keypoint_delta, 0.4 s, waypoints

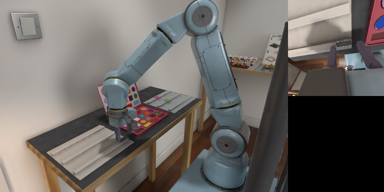R -94 404 595, -1 100 -1, 64 1 77, 48. Camera 441, 0 38 92, 100 1 0

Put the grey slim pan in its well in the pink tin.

R499511499501500500501500501
